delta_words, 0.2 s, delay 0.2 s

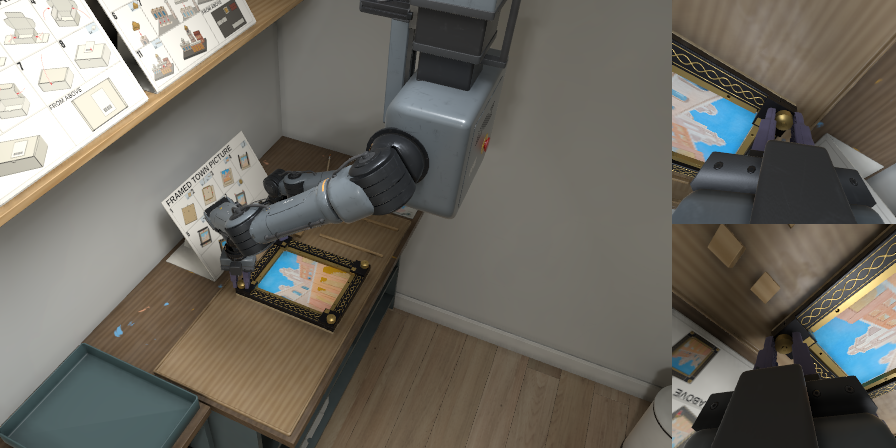R -154 1312 1381, 0 100 0, 53 0 -85, 25. L -257 1312 1166, 0 100 0, -100 0 7, 25. Base. Camera 1370, 1 68 74, 100 -2 0

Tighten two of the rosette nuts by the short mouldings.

R left 1 near 1 tipaway 0 open 11 L left 1 up 1 near 1 open 11 B500500500
